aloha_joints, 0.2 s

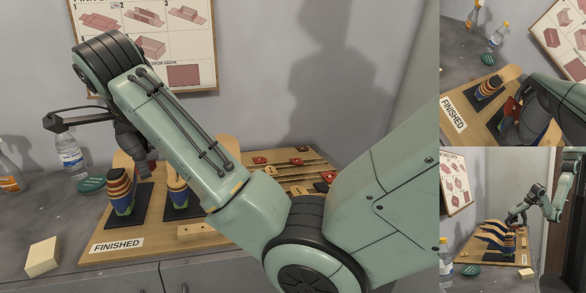R joints -34 24 109 -29 -104 22, 598 246 177, -1 -13 -99, 100 -9 0, 27, tips 22 24 129, 22 88 131, 8 54 77, -14 51 68. Torso joints 640. Base. Camera 144 282 423, 80 -41 -43, -47 -88 -5
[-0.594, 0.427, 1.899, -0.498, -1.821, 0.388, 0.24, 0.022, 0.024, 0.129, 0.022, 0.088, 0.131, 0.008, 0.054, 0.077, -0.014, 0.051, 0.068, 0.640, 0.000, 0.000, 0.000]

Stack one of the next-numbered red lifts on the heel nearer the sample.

[-0.571, 0.442, 1.871, -0.621, -1.905, 0.542, 0.11, 0.022, 0.033, 0.126, 0.023, 0.078, 0.128, 0.008, 0.054, 0.077, -0.014, 0.051, 0.069, 0.640, 0.000, 0.000, 0.000]
